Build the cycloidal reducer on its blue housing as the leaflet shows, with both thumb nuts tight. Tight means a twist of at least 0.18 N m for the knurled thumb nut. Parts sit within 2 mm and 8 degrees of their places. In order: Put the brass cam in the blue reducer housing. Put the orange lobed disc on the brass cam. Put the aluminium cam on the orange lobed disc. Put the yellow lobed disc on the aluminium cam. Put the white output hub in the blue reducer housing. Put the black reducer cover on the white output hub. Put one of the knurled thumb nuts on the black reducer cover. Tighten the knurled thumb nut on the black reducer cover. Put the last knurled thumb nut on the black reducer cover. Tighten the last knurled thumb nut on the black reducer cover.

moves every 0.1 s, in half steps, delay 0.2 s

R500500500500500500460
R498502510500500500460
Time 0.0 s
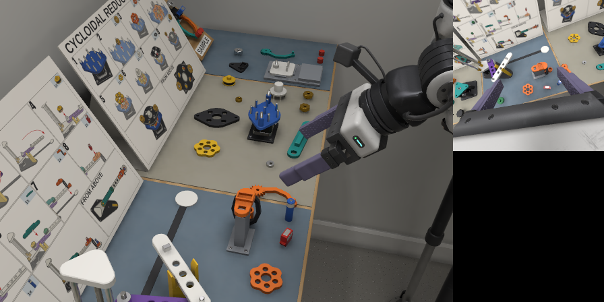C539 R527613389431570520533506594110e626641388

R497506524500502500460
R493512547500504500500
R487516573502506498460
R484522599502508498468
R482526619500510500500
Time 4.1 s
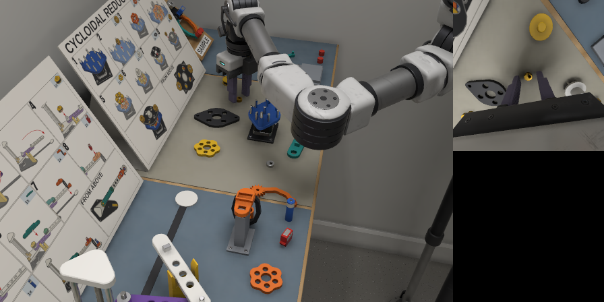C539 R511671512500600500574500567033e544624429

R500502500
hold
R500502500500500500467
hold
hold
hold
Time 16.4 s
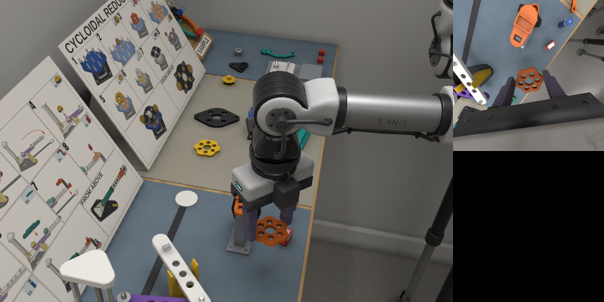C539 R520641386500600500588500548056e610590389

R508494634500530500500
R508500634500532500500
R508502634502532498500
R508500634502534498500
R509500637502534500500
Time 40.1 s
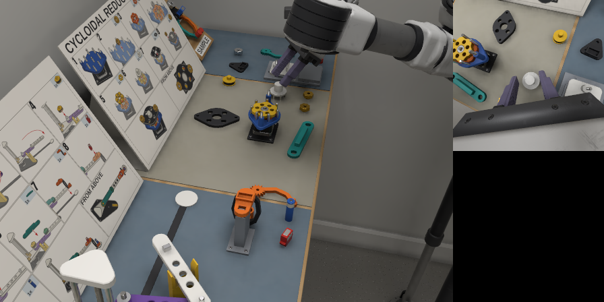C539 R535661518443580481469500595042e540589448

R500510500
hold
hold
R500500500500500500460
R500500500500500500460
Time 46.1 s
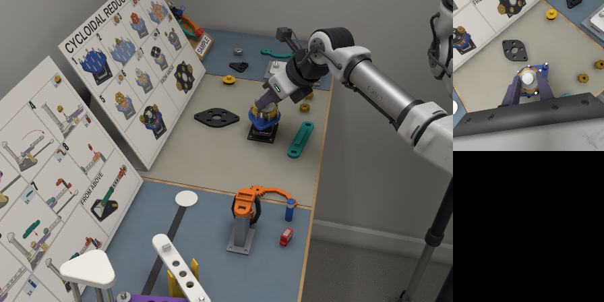C539 R524652480455580541568500574031e605619386

hold
R500486500
R498472502
R485460505498496498500
R467460514495492493540
R437486528490482488540
R412522542487474483540
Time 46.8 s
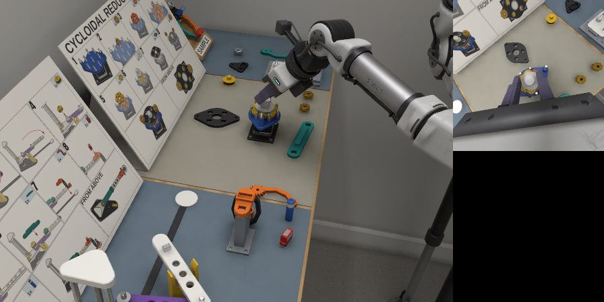C539 R522646481456580539566500575031e599613388

R403550546484468478540
R410562543486466477540
R433568531489472482528
R455568520492480488500
R478554508495490493500
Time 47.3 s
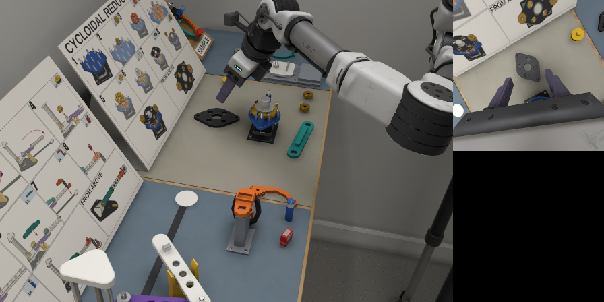C539 R499656492464591519544499590086e568602404

R493536505498496498500
R500518500500498500500
R500508500
hold
R500500500
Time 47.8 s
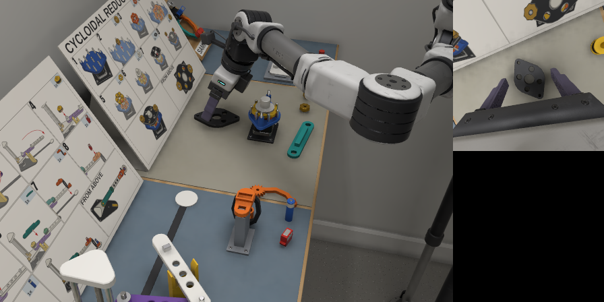C539 R496664493466593515540500592086e563605407

hold
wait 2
R500514498
R500528498
R500532498
R500526500
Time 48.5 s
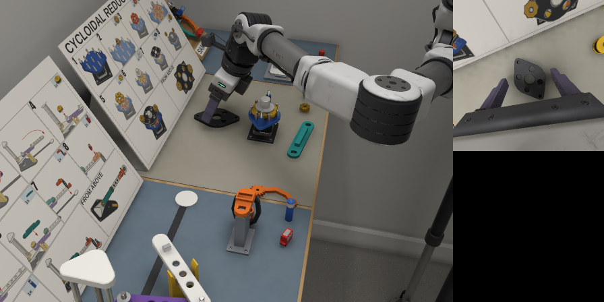C539 R496667492466593515540500592086e563606407

R500514500
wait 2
R500500500500500500460
R500500500500500500460
R500500500500500500460
hold
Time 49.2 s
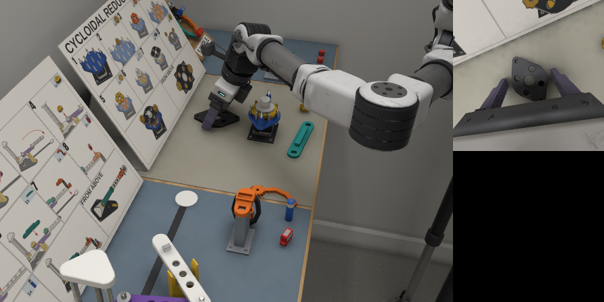C539 R496670492466593515540500592086e563608407

R500500500500500500460
R500500500500500500490
R500500500500500500490
R500500500500500500490
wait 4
R500488500500498500500
R500470500500492500500
R501444496498476500500
R504424493498456500500
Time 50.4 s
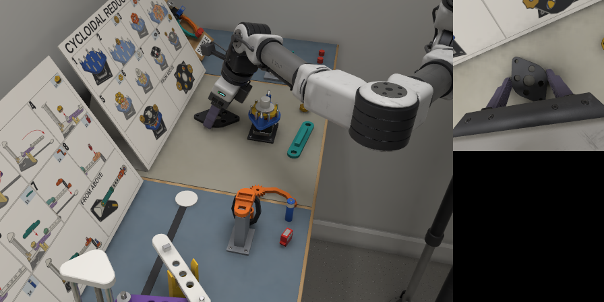C539 R496669492466593515539500592070e563606407

R511406488498434500500
R520400482498418500500
R538406475498410500500
R555422468498406500500e500456518
R577452460498406500500e505478505
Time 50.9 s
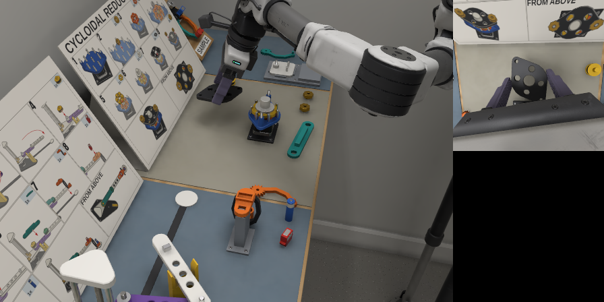C539 R500645489464593492479500598070e563588413

R591482455500410500500
R588510457498426500500
R574530466498444498500
R545538480498466498500
R520534492500484498500
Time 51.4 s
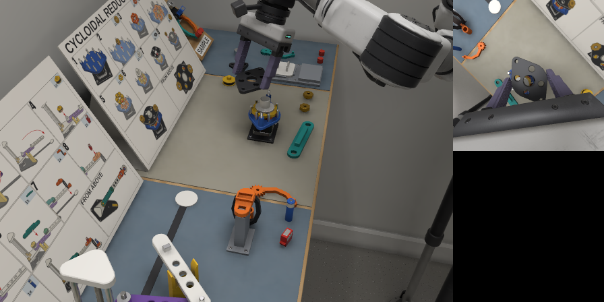C539 R519640480475593472423499564070e567582412

R504520499
hold
hold
hold
hold
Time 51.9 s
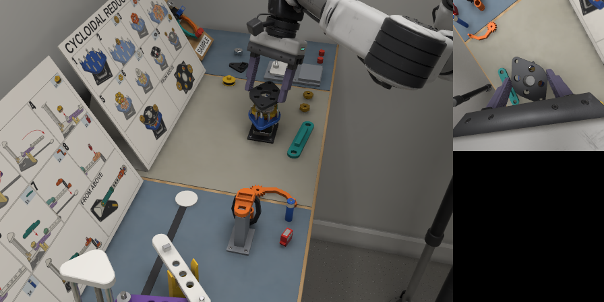C539 R523645478479593470417500555070e566583412

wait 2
R502502502500498500500
R501504504
R501506504
R500510502
R500512500
R500510500
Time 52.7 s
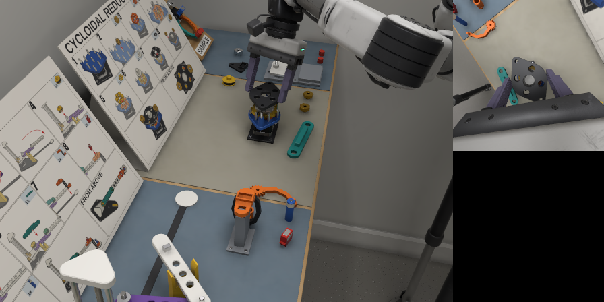C539 R523647479480593469416500555070e566584412

R500508500
R500510500
R500514500
R500516500
R500516500
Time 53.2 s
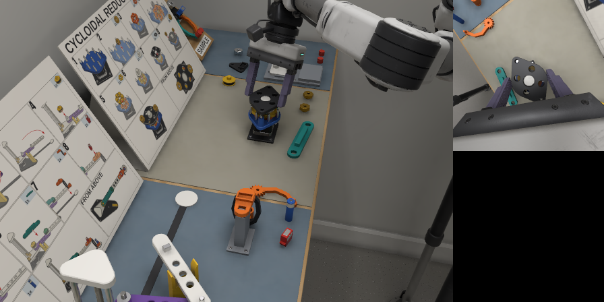C539 R523650479480593469416500555070e565585412

R500514500
hold
hold
R500504500500500498510
hold
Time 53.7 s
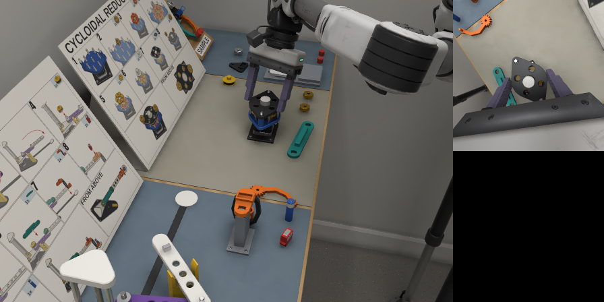C539 R523652479480593470416499555070e564586412

hold
hold
hold
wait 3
R500486500
R504470503500502500500
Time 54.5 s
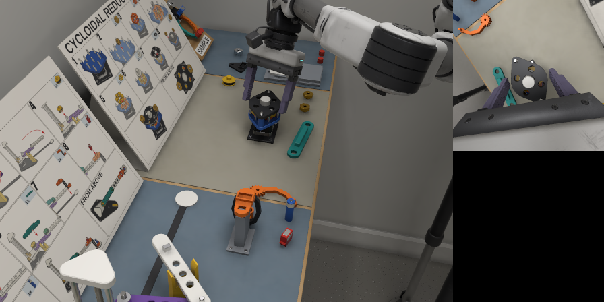C539 R523653479480593470416500555080e564586412

R516454513504506499500
R535450527509512494460
R565474554518524483500
R591508577525536476500e483544493
R603538586530542471500
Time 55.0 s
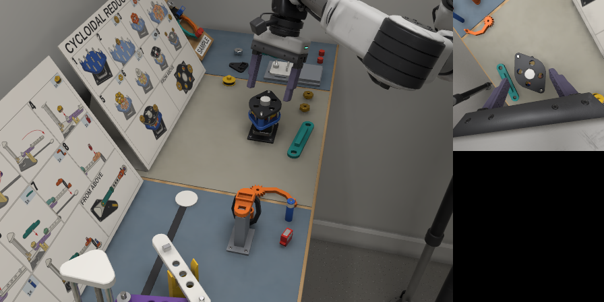C539 R531643485482596478422500562080e566584411

R598554581528540471500
R570568557519528477500
R538574532511516486500
R516562513505506493500
R505542503
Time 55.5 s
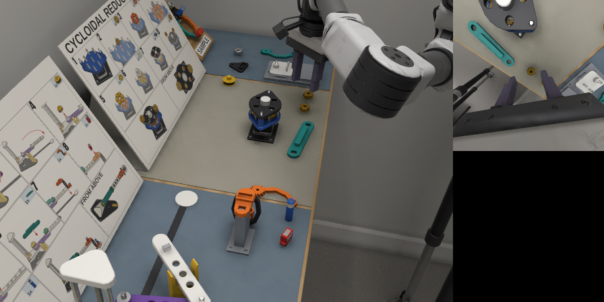C539 R550656501498600498441500581040e559599412

R502520500
R500508500
hold
hold
hold
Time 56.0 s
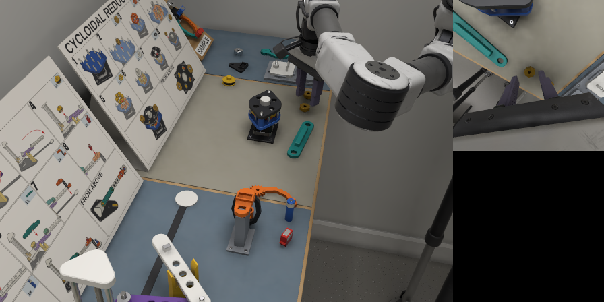C539 R551663502500600500443500582040e558602412

R498508502
R496516501
R495526503e494518501
R498528502e493522503
R500526502e494518501
R500518500e498508502
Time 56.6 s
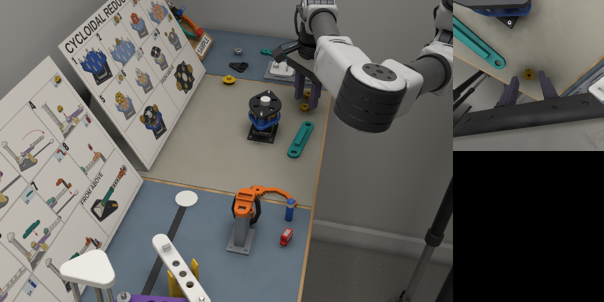C539 R550668503500600500442500582040e557605412

R500510500
hold
hold
R500500500500500500460
hold
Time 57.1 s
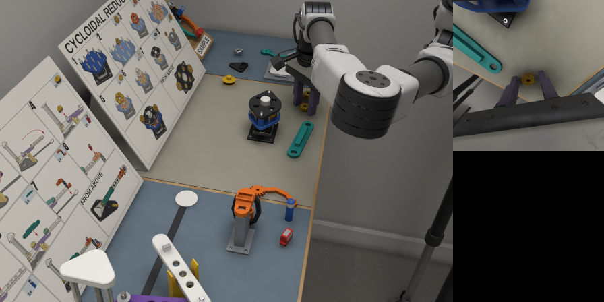C539 R550671503500600500443500582040e557606413

hold
hold
hold
hold
hold
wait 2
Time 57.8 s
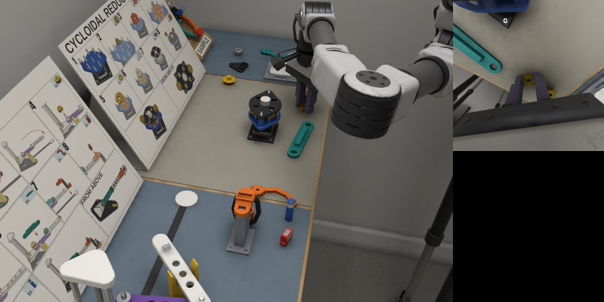C539 R550670503500600500443500582022e557606413

hold
R500486500
R500468500
R500440498
R495420493500494500500
R475410473500472500500
R454414446500446498500
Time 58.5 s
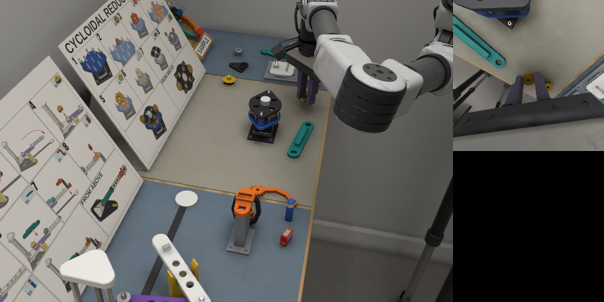C539 R549657502499600500440499580022e559601412

R436432424500424498500e564470458
R427450416498410500500
R422464411498404500500
R422474411498408500500
R429488418500424500500
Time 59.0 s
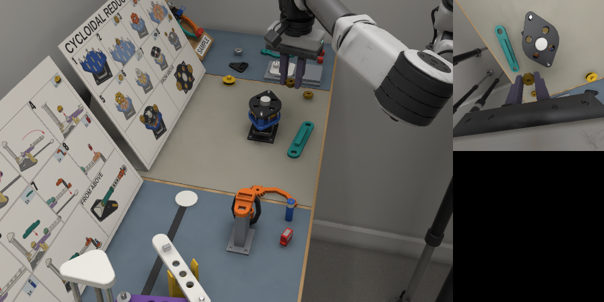C539 R534643484500600500404500527022e574591403

R442504433498442502500e521500488
R463518460498466502500e510508490
R485526483500486500500
R496518497500496500500
R500508500
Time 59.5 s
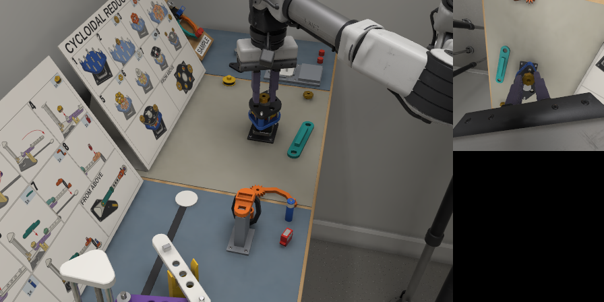C539 R522645469500600500402500483022e579591400

hold
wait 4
R500510500
R498518500
R498518500
R500514500
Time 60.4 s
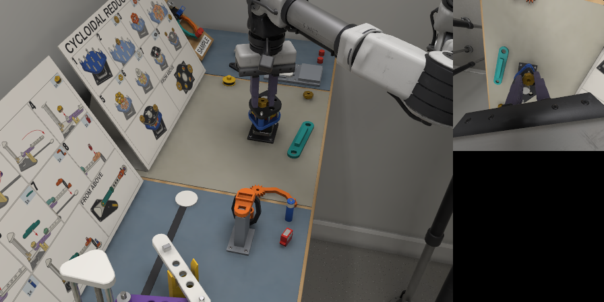C539 R522646469500600500402500482022e579592399

R500510500
R500508500
R500506500
R500506500
R500508500
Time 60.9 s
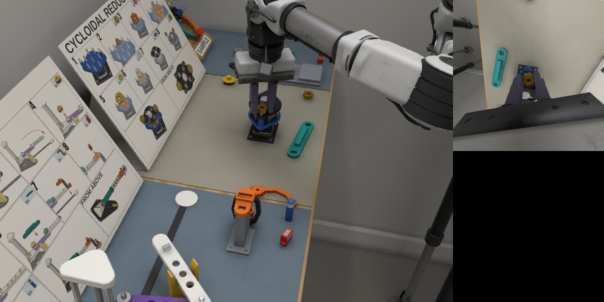C539 R521649469500600500402500482022e579593399

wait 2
R500508500500548500500
R500508500502594500500
R500508500502618500500
R500506500502618500500
R500506500500620500500e491542494
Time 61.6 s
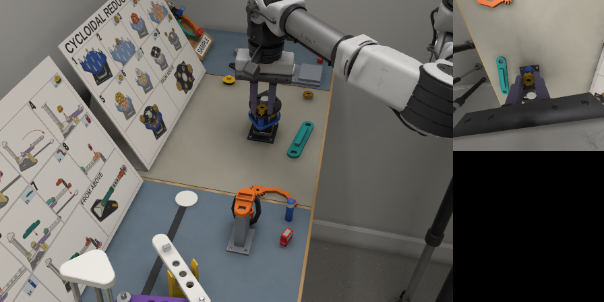C539 R521649469500600500410500544022e578597398

R500506500502620500500
R500506500502620500500
R500506500502620500500
R500506500500620500500e502498498
R500506500502620500500
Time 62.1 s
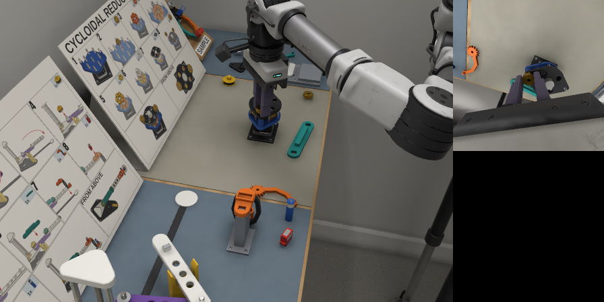C539 R521649469500600500483500599022e576605398

R500506500502620500500e500506500
R500506500500620500500e502498498
R500506500500620500500e502496498
R500506500502620500500
R500506500502620500500e502504498
